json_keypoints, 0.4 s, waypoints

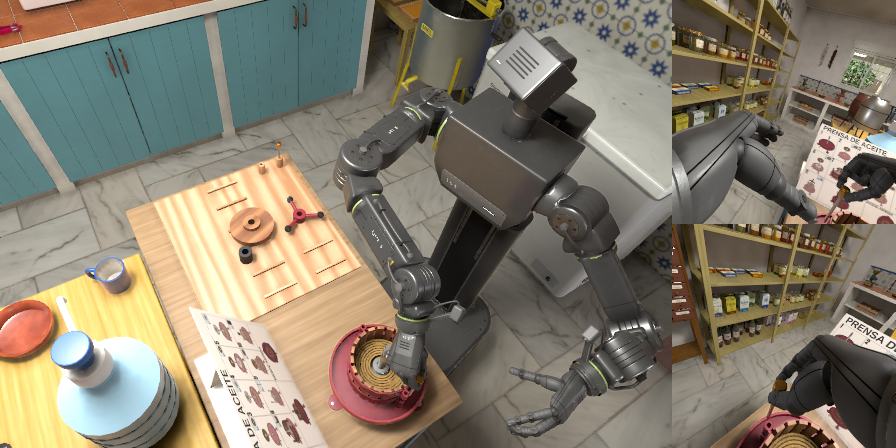R 559 210 1068, -12 42 -90, 96 28 0, 5, tips 12 27 105, 13 50 106, 6 38 53, -8 36 47, -18 35 43. L 486 345 1147, 49 -73 -49, -86 -49 -12, 81, tips 13 10 103, 18 -89 104, 3 -89 105, -11 -90 102, -24 -88 86. Base. Camera 907 260 1960, -44 -39 -81, -73 68 6
{"right": {"points": [573.1, 159.6, 1176.4, 546.5, 206.6, 1068.4, 570.5, 213.5, 1068.4], "thumb": [12.5, 26.6, 104.7], "index": [13.0, 50.5, 105.6], "middle": [5.6, 37.9, 53.1], "ring": [-8.5, 35.9, 46.9], "little": [-18.1, 34.7, 43.1]}, "left": {"points": [427.5, 432.6, 1205.1, 442.4, 320.5, 1140.8, 529.0, 370.2, 1152.9], "thumb": [12.6, 10.3, 103.3], "index": [17.7, -89.0, 104.3], "middle": [3.3, -89.5, 105.3], "ring": [-10.6, -90.1, 102.1], "little": [-23.6, -87.9, 85.7]}, "base": [0.0, 0.0, 0.000]}

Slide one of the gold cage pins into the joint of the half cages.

{"right": {"points": [570.4, 150.9, 1167.2, 546.0, 198.7, 1059.3, 565.2, 204.2, 1059.3], "thumb": [13.1, 35.7, 102.3], "index": [14.3, 41.2, 102.6], "middle": [5.5, 37.1, 53.6], "ring": [-8.9, 35.3, 47.2], "little": [-17.6, 34.0, 43.7]}, "left": {"points": [427.5, 432.4, 1205.3, 442.5, 320.4, 1140.9, 529.1, 370.1, 1153.1]}, "base": [-0.1, -0.2, 0.000]}
